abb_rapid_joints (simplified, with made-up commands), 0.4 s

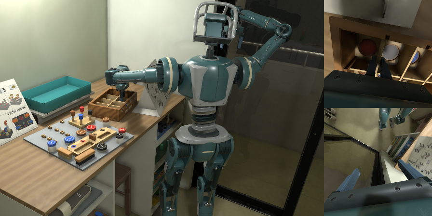R joints -7 132 43 106 -39 102 -139, 318 -268 471, 0 0 -100, 0 100 0, 110. L joints 67 53 -77 75 -102 81 -99, 518 373 51, 0 0 -100, -86 51 0, 13. Torso joints 491. Base. Camera -1300 623 869, 87 -26 -43, -25 -97 7
T_ROB_R: MoveAbsJ [-7.1,132.3,42.9,105.9,-39.5,102.1,-138.8], v10, fine, tool0;
T_ROB_R: g_MoveTo 110.0;
T_ROB_L: MoveAbsJ [66.9,52.9,-77.3,75.4,-101.9,81.1,-99.1], v10, fine, tool0;
T_ROB_L: g_MoveTo 12.5;
Set_torso [490.8];
Set_base [0.0,0.0,0.0];

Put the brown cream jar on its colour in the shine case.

T_ROB_R: MoveAbsJ [-7.1,132.4,42.9,105.8,-39.5,102.1,-138.9], v10, fine, tool0;
T_ROB_L: MoveAbsJ [67.8,53.5,-76.9,76.2,-101.5,82.2,-99.0], v30, fine, tool0;
T_ROB_L: g_MoveTo 14.8;
Set_base [0.1,0.1,0.0];
